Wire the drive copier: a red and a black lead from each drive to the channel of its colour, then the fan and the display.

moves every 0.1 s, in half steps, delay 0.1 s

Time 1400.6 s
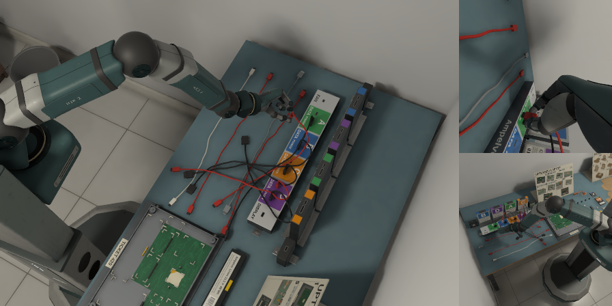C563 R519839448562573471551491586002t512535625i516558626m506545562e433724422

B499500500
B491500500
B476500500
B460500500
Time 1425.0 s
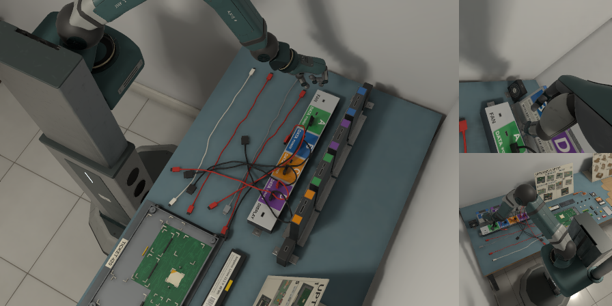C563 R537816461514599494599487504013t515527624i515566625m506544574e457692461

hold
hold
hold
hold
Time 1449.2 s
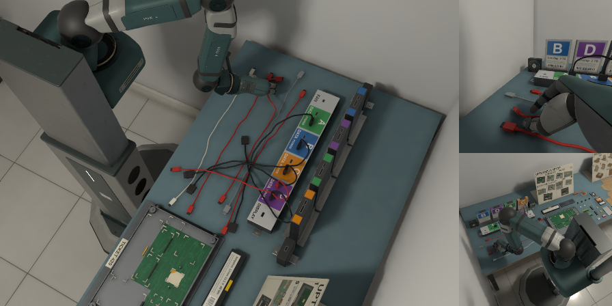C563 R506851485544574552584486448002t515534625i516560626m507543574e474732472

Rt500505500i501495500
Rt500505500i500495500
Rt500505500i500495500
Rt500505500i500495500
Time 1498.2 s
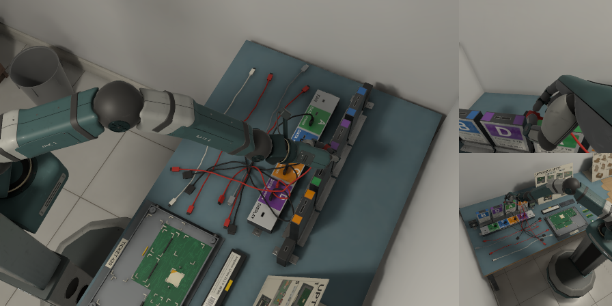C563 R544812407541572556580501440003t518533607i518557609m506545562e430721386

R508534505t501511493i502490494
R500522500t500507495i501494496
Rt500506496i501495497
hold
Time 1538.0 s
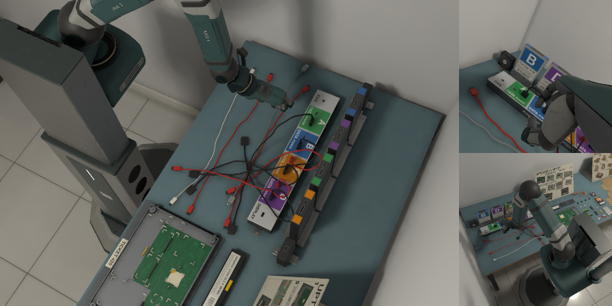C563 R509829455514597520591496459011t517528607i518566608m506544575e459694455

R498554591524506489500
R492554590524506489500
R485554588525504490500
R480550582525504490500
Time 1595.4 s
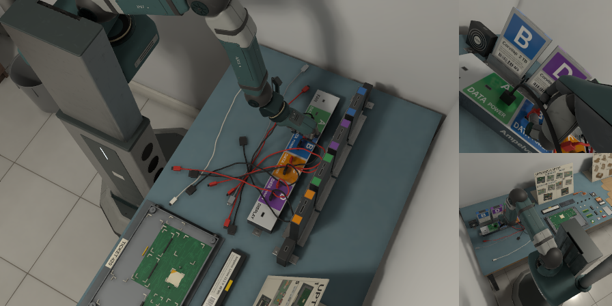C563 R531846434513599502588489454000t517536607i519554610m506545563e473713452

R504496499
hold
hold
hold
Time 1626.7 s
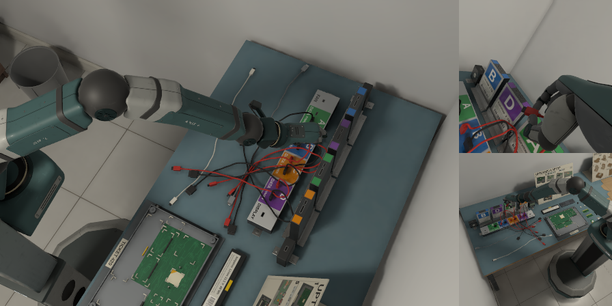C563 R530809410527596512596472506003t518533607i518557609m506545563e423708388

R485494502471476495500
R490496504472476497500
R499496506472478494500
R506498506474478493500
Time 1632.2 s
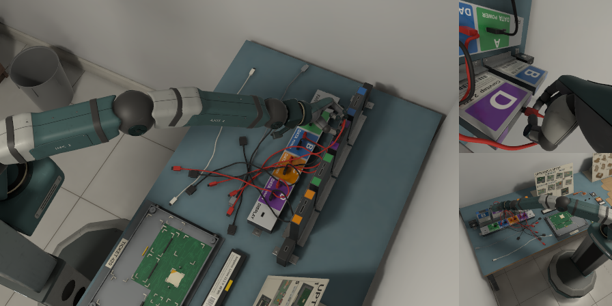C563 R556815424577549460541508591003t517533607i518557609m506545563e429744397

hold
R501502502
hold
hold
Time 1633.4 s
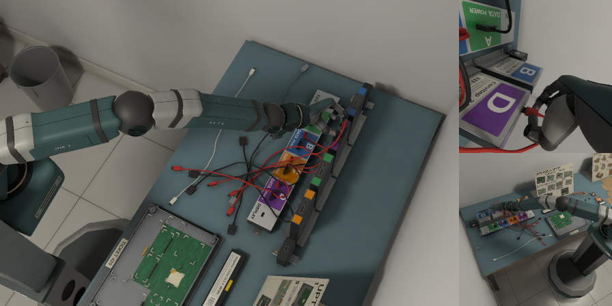C563 R556815423579548462545496589002t517533607i519557609m506545562e429743397

Rt501507497i500492496
Rt502508496i501491495
Rt502509496i502490495
R499504498500500500500t502510495i502489494
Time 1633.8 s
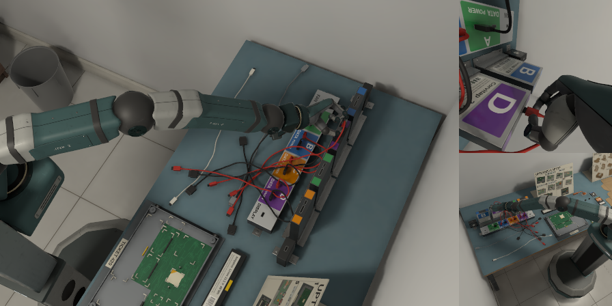C563 R556815423579548462545495589002t517533607i518557609m506545562e429744397

Rt502511494i502488493
hold
Rt503513494i503487492
R501504497t503515492i504485490
R501506497502502499500
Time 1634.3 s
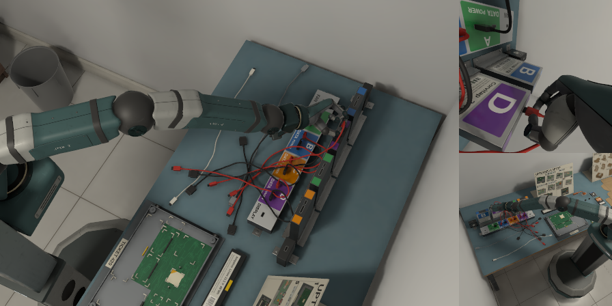C563 R556815423579548462545495589002t517534607i518557609m506545562e429743397

R501508497
R500508500
R500510500501500502500
hold
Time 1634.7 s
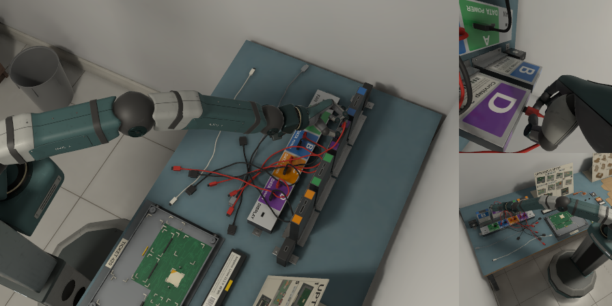C563 R556815423579548462546494589002t517534606i518557609m506545562e429744397

R499510498500500500500
hold
hold
R499512498t503515492i504484490
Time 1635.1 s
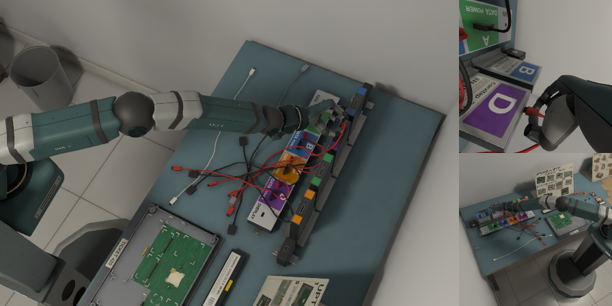C563 R556815423579548463546493589002t517534606i518557609m506545562e429744397

R499512498500500500500
R497514499503500501500
R497514499503500501500
R499514498
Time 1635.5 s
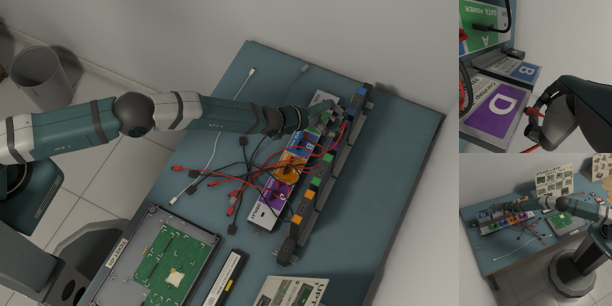C563 R556816423579548463546491588002t516534606i518557609m506545562e429744397

R499516498500500500500
hold
R497516499501500502500
hold
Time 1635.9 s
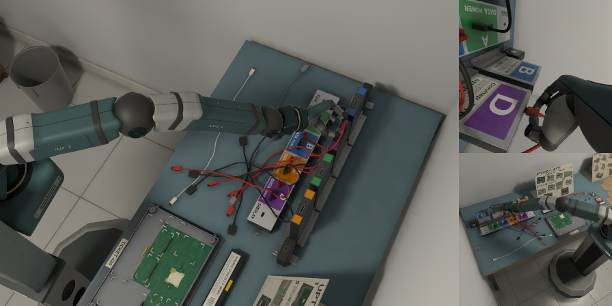C563 R556816423580548463547490588002t516534606i518557609m506545562e429745397

R499516498
hold
hold
R499508498
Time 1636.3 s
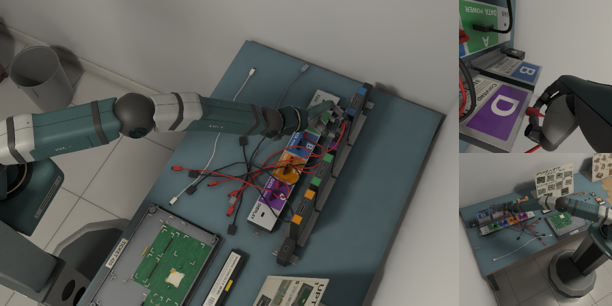C563 R556817423579548463547490588002t516534606i518557609m506545562e429745397

R500506500500500500500t503512495i503487493
R500504500t501504498i501495498
R500502500t500499500i500501500
R500502500t500497500i500503500
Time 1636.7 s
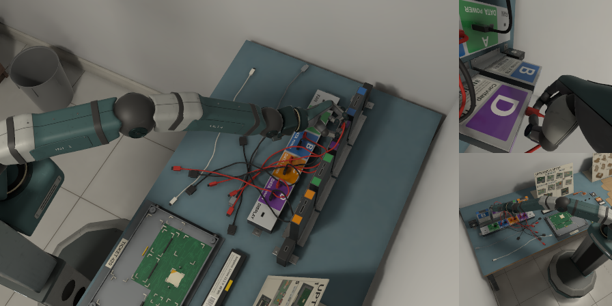C563 R556816423580548463547490588002t516534607i518558609m506545562e429745397

Rt499495500i499505500
Rt500494500i499507499m500499505
Rt501496500m500499506
Rt502500500i500502499m500500506
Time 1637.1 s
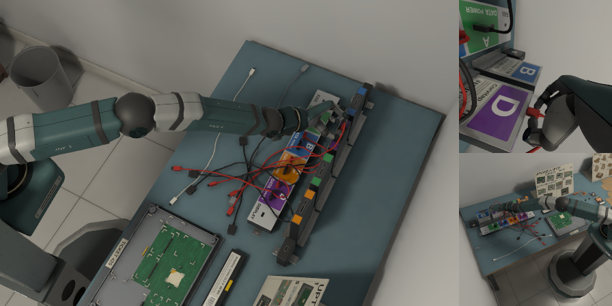C563 R556817423579548463547490588011t516527606i517565608m506544566e429745397

Rt501502500m500500506
Rt501502500m500500506
hold
R498498501t500499500i500501500
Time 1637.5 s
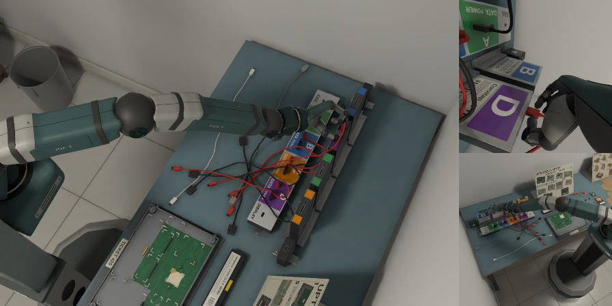C563 R556817423579548463547490588010t517529606i518565608m506544573e429745397

R490486504m500500501
R480472510500498500500
R472456515
R465450513503498501500
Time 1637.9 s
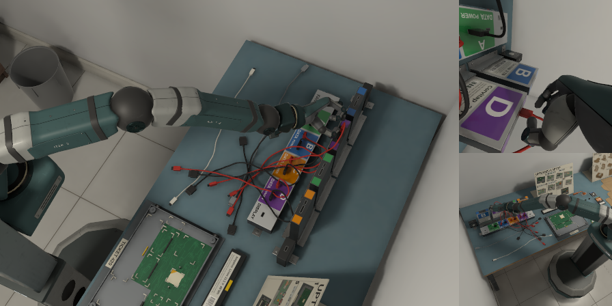C563 R552812425580548464545490589011t517528606i518566608m506544574e428736398

R465452486510506508500
R468462454517514515500
R478476431522518519500
R484488427522522519500
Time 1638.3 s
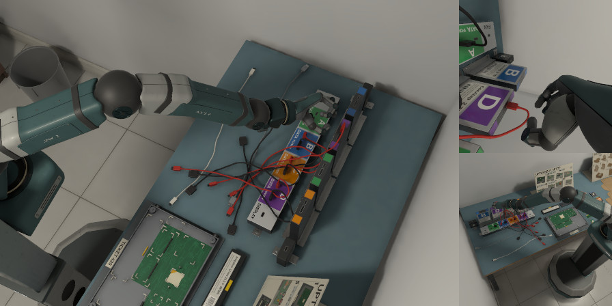C563 R545804417573559464553485583011t517528606i518566608m506544574e426720395

R488496425523522518500
R488496425522524517500
R485496424522524517500
R483496425522524517500
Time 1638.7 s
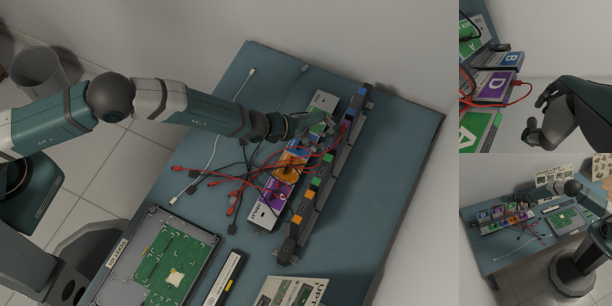C563 R541803402558573464569479570011t517528606i518566608m506544574e425713388

R482496426522524517500
R480494427522526517500
R477496430521526515500
R473494432520526513500
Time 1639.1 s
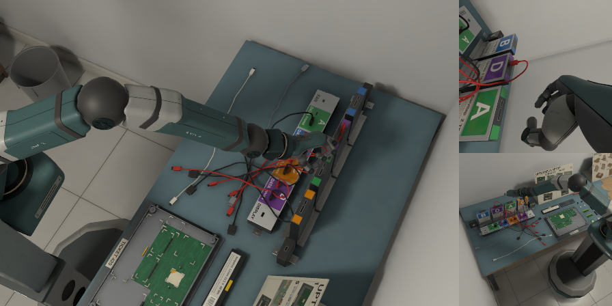C563 R536803387543585468583478552011t517528606i518566608m506544574e423708381

R471494433520526513500
R471492433521526515500
R470494434520526513500
R470494441519526512500
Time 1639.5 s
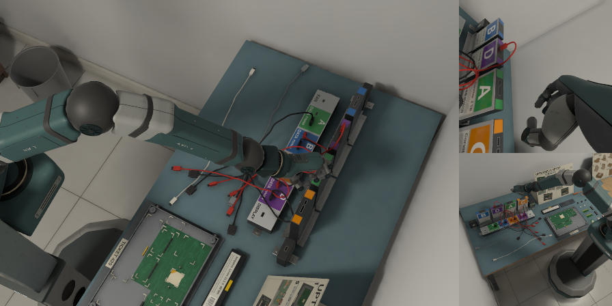C563 R530802374529593475593480532011t517528606i518566608m506544574e421702375

R479496463512516507500
R493498485504506502500
hold
hold
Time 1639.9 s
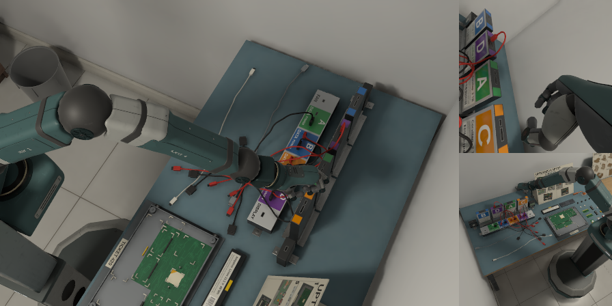C563 R527802369524595479595481523011t517528606i518566608m506544574e419700373

hold
hold
R499498498
hold
hold
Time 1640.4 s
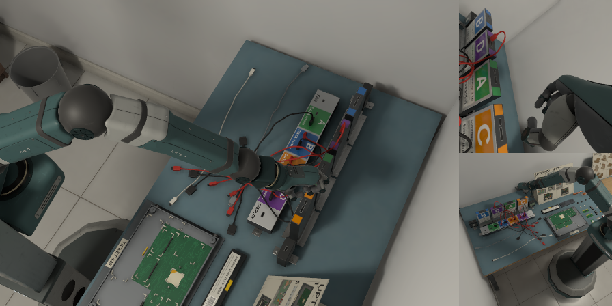C563 R527801369524595478595481524011t517528606i518566608m506544574e419700373

hold
hold
B504500500
B512500498
B521500496
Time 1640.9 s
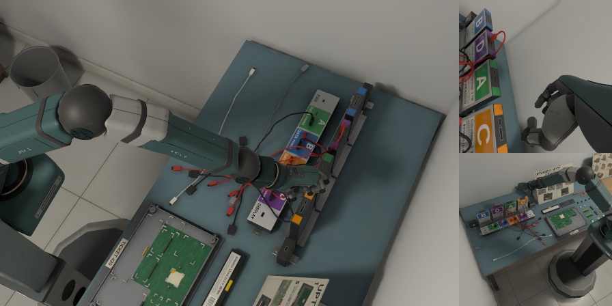C563 R527801369524595479595481524011t517528606i518566608m506544574e420700374

R502502503 B530500494
B537500493
B544500491
B551499490
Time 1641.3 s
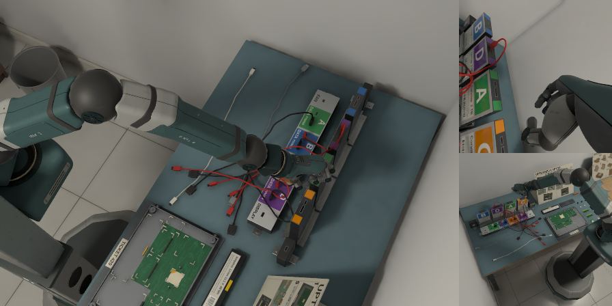C563 R533801379524595478596481522011t517528606i518566608m506544574e426700387

B557499489
B562499489
B566499489
B569499488
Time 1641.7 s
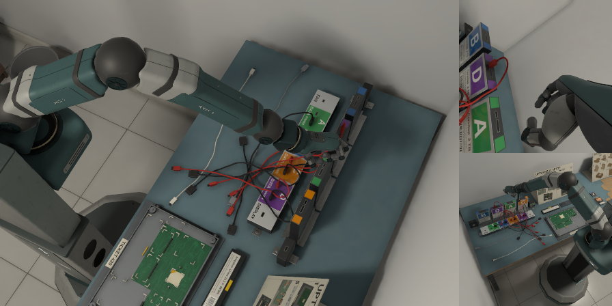C563 R543801395523595477596481519011t517528606i518566608m506544574e438700408

B571499488
B572499488
B572499488
B570499488
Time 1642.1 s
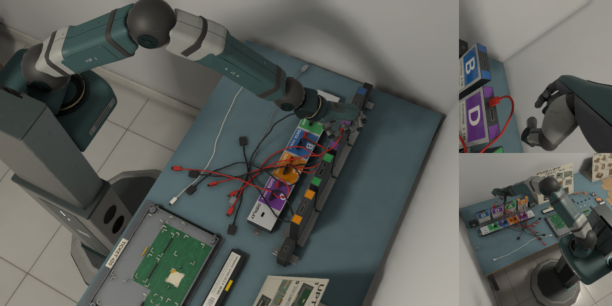C563 R557801416522595476597481515011t517528606i518566608m506544574e452700432

B568499488
B564499489
B560499490
B554500490
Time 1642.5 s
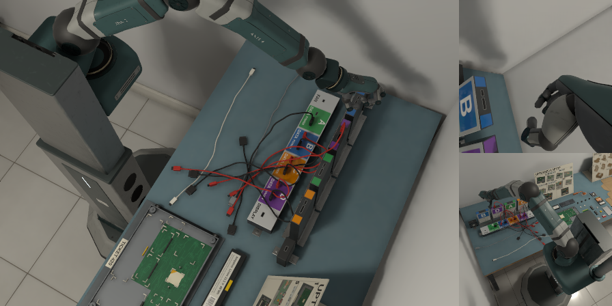C563 R570801434521595475598481511011t517528606i518566608m506544574e465700453

B548500492
B541500492
B533500493
B525500495
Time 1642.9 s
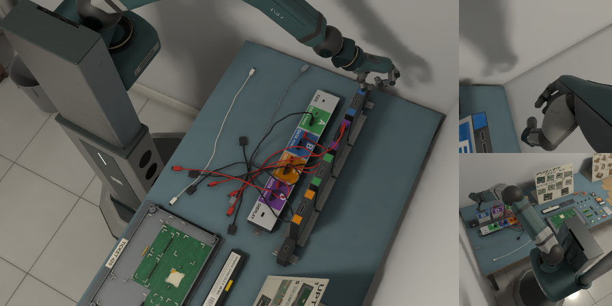C563 R580801446520595475598481509011t517528606i518566608m506544574e475700467

B517500496
B508500498
hold
hold
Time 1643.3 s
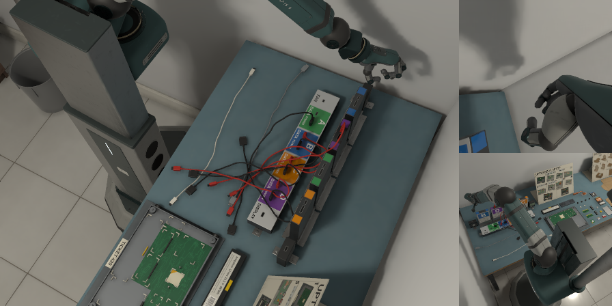C563 R583802450520595475598481508011t517528606i518566608m506544574e477700470

hold
hold
hold
hold
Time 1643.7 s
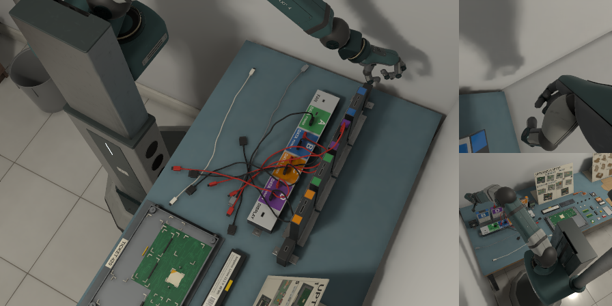C563 R583801450520595475598481508011t517528606i518566608m506544574e477700470

R483496480508510503500
R467494465518522505500
R459492459521526506500
R456494459519526507500
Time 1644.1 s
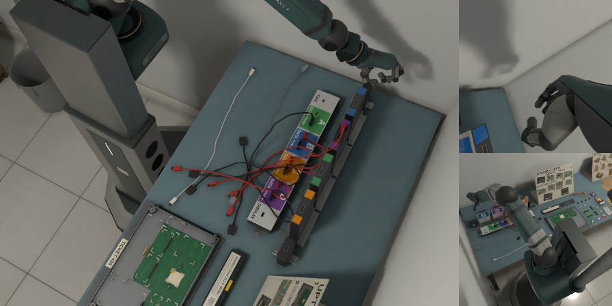C563 R578801445516597481599483497011t517528606i518566608m506544574e474697468

R459492459519526507500
R457494460519526507500
R456492462518526505500
R454494463518528505500
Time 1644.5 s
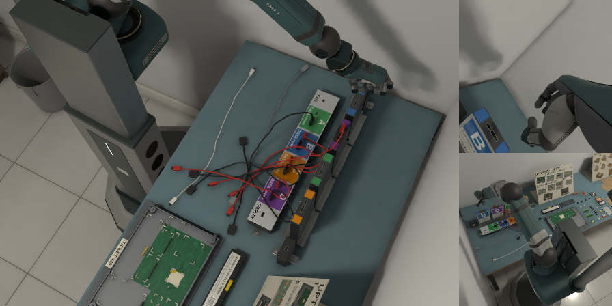C563 R569800438509599493597490476011t517528606i518566608m506544574e470693464

R454498460518528505500
R454508460517526507500
R460526463512520505500
R468542467507514505500
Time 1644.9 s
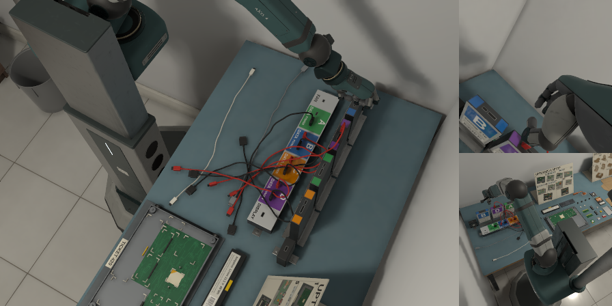C563 R559800430505600504590497457011t517528606i518566608m506544574e467691460

R478546475503508503500
R487540482
R492524491
hold
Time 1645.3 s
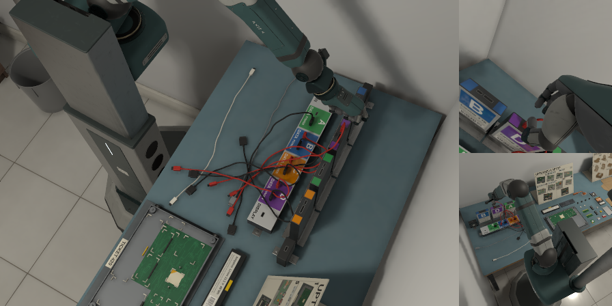C563 R555809426504600506588500452011t517528606i518566608m506544574e469694457

hold
hold
R500526497
R499552493498500501500
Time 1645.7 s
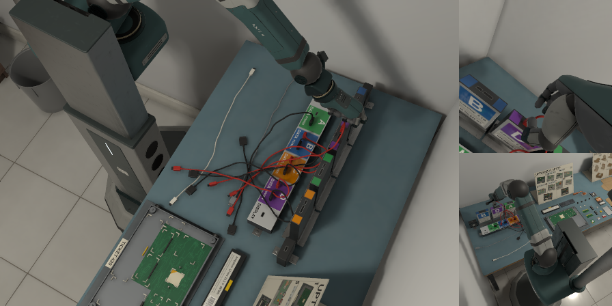C563 R555811425504600506588500452011t517528606i518566608m506544574e470695457

R495552488
R492538488498500501500
R492524494t500505500i500495500
hold
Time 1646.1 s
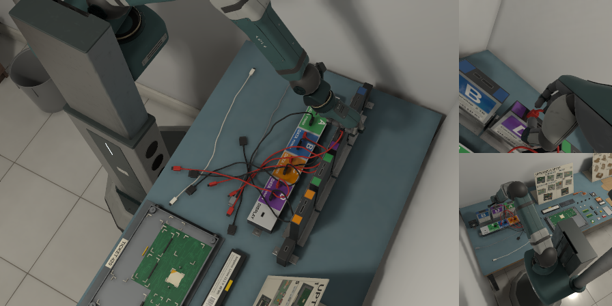C563 R554818423503600505588500452010t517529606i518565608m506544572e472700455

Ri500495500
R500506500i501494500
Ri501494500
Rt501501500i501494500
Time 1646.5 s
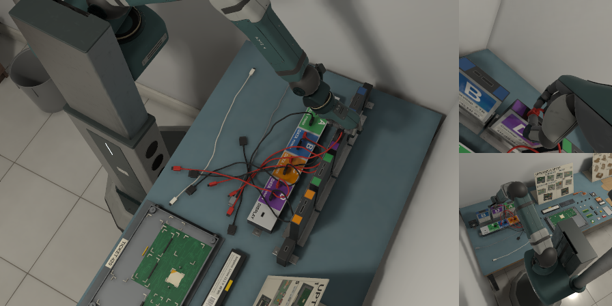C563 R554819423503600505588500452002t517533607i518558608m506544572e472700455

Rt501503500i501494500
Rt500499500i500494499
Ri500499499
Rt500507496i501493495m500500501
Rt502515493i503487491m500500498
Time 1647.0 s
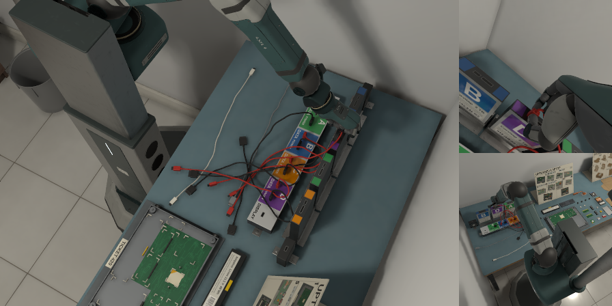C563 R554819423503600505588500452001t517533607i519554608m506544572e472700455

Rt502519489i504483487m500500497
Ri504483488m500500497
Rt502518489m500500497
Ri504482487m500500497
